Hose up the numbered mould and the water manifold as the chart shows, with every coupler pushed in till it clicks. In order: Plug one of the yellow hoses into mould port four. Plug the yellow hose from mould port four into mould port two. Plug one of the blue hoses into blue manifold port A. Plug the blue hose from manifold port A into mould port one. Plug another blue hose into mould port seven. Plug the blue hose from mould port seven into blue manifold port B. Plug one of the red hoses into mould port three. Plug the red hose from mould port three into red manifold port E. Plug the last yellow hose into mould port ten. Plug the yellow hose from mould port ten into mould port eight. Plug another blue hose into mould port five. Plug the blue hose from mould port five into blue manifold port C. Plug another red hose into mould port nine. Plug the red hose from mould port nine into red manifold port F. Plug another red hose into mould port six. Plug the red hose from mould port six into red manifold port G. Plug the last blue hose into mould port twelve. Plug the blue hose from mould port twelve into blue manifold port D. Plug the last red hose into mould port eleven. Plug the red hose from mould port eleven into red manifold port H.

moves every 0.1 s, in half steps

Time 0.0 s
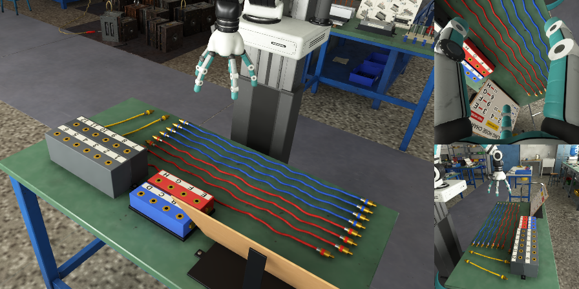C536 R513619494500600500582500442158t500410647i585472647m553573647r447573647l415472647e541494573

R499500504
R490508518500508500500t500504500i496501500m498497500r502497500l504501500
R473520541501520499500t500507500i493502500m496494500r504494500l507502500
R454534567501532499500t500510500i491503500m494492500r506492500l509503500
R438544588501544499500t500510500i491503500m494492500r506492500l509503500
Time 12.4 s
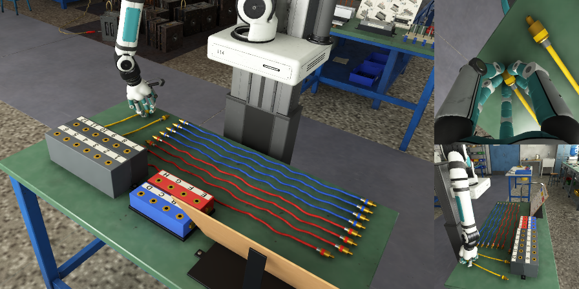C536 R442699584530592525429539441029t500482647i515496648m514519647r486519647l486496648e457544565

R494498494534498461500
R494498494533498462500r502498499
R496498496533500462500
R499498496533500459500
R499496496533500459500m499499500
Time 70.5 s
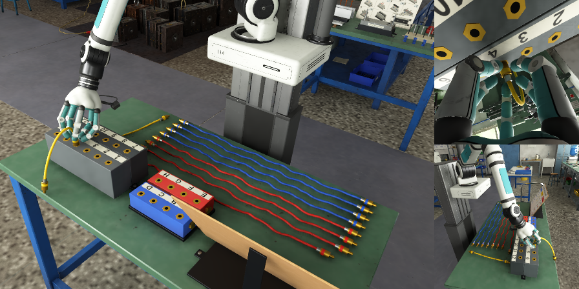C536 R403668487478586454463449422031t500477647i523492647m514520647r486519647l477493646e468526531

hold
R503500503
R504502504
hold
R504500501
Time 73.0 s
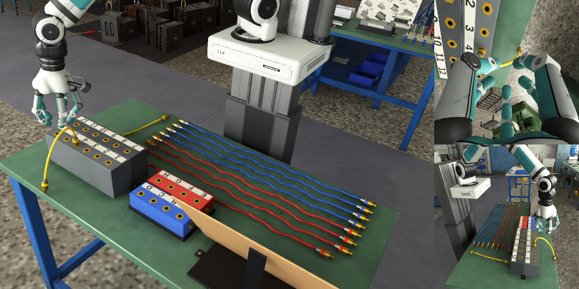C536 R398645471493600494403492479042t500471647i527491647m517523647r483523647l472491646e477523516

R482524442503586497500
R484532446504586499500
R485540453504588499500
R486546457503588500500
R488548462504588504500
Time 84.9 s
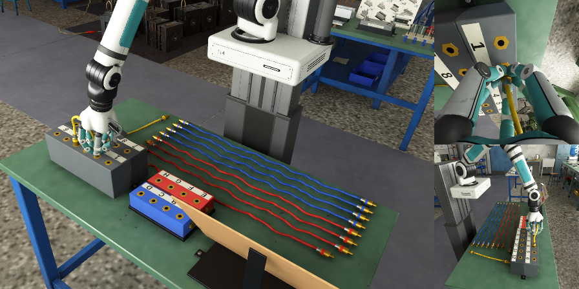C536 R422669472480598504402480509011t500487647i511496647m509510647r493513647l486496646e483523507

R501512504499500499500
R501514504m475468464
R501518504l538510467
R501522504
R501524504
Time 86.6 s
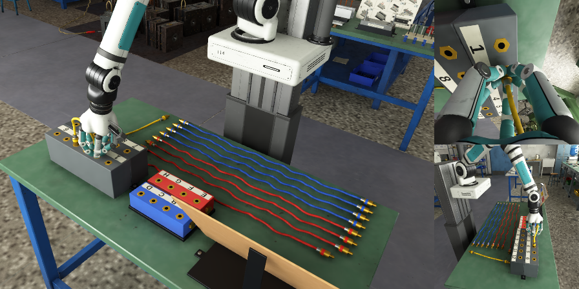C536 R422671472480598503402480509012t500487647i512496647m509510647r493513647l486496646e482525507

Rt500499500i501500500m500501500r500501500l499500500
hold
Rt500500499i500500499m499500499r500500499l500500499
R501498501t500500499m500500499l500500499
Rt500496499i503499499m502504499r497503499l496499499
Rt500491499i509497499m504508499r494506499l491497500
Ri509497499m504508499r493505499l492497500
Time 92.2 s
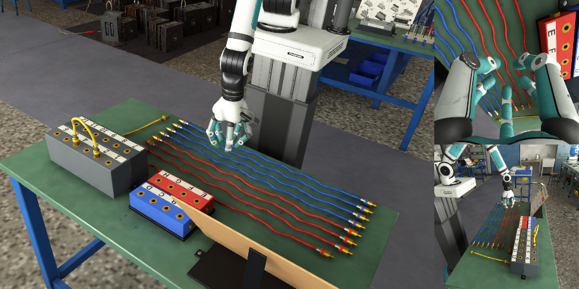C536 R522660473500600498406500533042t500471646i527491646m517524647r483523646l473491647e542510526

R634536454496512493500
R632536452496512493500
R632534452497512494500
R634534451497512494500
R635534452497512494500
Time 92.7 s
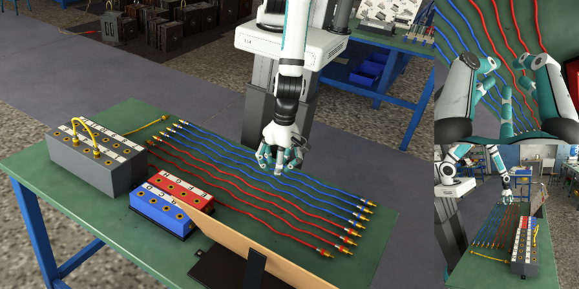C536 R558670460503600496410505544042t500471646i527491646m517524647r483523646l473491647e560518514

R635534452497512494500
R634534451497514491500
R634536451497514491500
R632536452497512494500
R626536455497510494500
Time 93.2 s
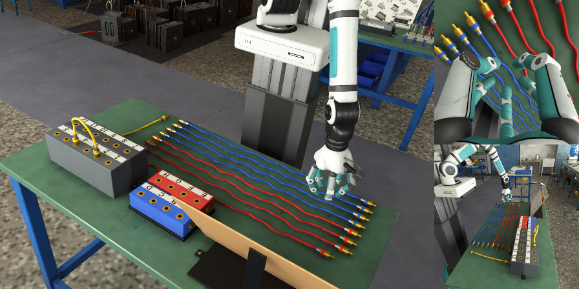C536 R595680446507600494416509554042t500471646i527491646m517524647r483523646l473491647e579531506

R614538459497510494500
R578544471499508496500
R541548485
R514532495
hold
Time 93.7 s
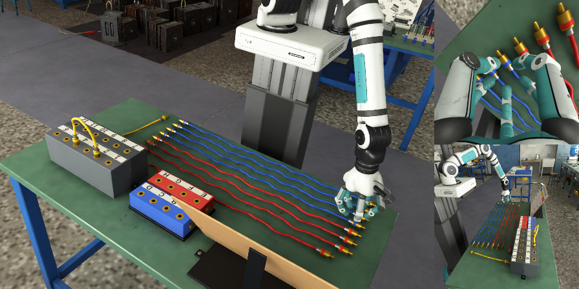C536 R613691439509599494420511558042t500471646i527491646m517524647r483523646l473491647e589545502

hold
R499498504499500499500
hold
hold
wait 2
R499498501
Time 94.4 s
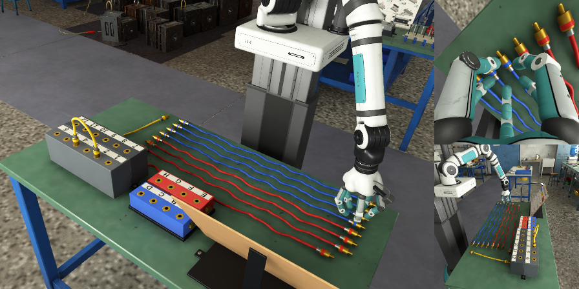C536 R613691439510599493420512558042t500471646i527491646m517524647r483523646l473491647e589544502

hold
hold
hold
R503518500
R504536499
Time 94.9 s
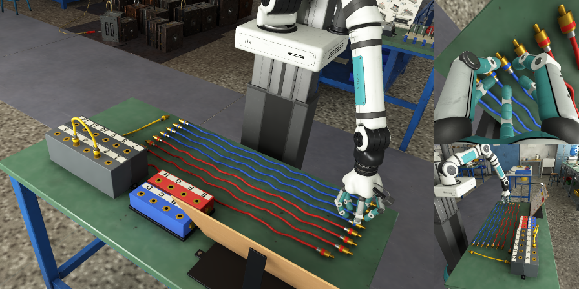C536 R613693439510599493420512558042t500471646i527491646m517524647r483523646l473491647e589546501

R503534500
R501520501
R501512504
R501510504
R501508501
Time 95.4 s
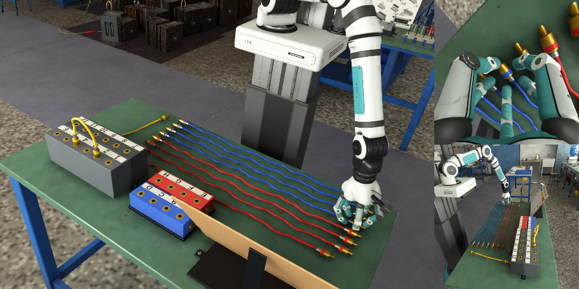C536 R614698438510599493420512558042t500471646i527491646m517524647r483523646l473492646e590551499

R501508501l499499500
R501506501
R501506501
hold
Rt500501501
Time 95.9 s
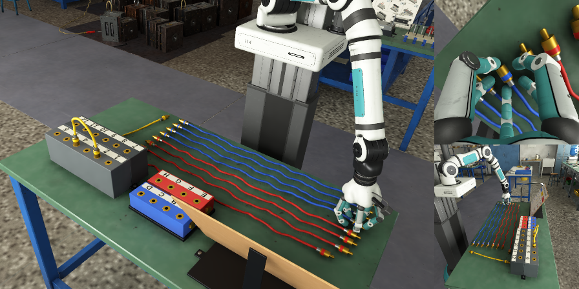C536 R615700438510599493420512558042t500471646i527491646m517524647r483523646l473491646e590553499

Ri501500501
hold
hold
hold
hold
R499502504500500500500t500501500i498501500m499498500r501499500l501500500
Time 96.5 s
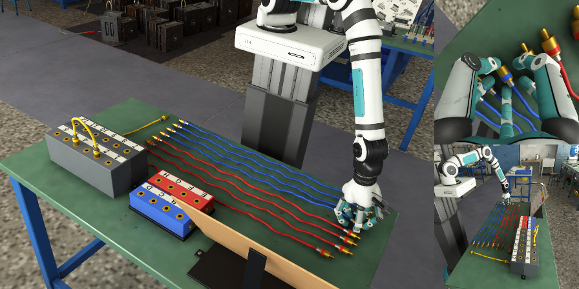C536 R615700438510599493420513558042t500472647i528491647m517524647r483523646l472491646e590553499

Ri494502500m497496500r503496501l504502501
Rm497496500
R499502504500500500500i494502500m497496500r503496500l504502500
Ri494502500m497496500r504495500l506502500
R497502506497498497500i494502500m497496500r504495500l506502500
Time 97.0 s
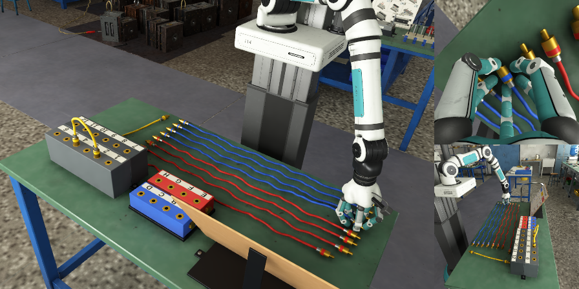C536 R615700438511599492420513558032t500472647i520494647m513518647r487518647l478493647e590553499

R498500507493496490500i494502500m497495500r504495500l506502500
R497498508489494483500i494502499m497495499r504495499l506502499
R496498507488494481500i494502499m496495499r504495499l506502499
R496498504489496483500i498500499m499500499r500499499l506502499
R497498503490496484500t500502499i497501499m499500500r501499499l501500500
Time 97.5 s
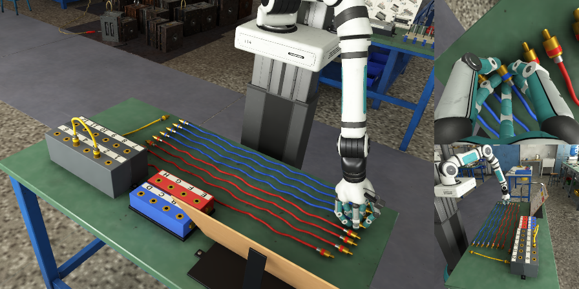C536 R614699438525595484420530552027t500472647i516495648m511514647r489514647l485495647e586550499

R496498504487494484500t500504498i495502497m497497498r503496497l503501498
R496498507489494483500r504496498
R496498507489494480500t500503499
R496500507488494479500
R496500504486494477500
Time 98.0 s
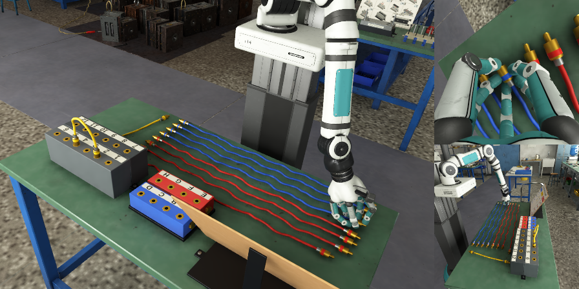C536 R614699438542587476425549544025t500473647i515496647m511514647r490513647l485495647e580550497

R496500507483492471500
R494498506481490466500
R493498507478490463500
R493498507479490462500
R494496506481490460500
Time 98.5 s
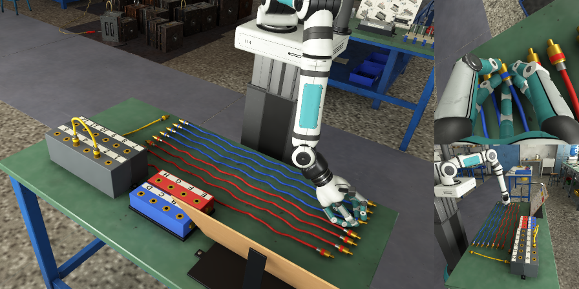C536 R613698439569564467442577527023t500475646i515496647m510513646r490513647l485495647e570559493

R494494506482490462500
R494490506484490460500t500501500i495501498r503497498
R496488504485490462500
R499494504490492476500
R500498503r503497498l504501498
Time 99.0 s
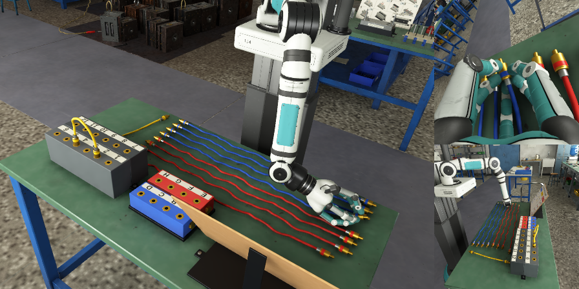C536 R612695439586538467464592513021t500476646i515495647m509512646r491512647l484495647e560573491

Rt500501500
hold
Ri495502498
hold
Ri494502498m498499500
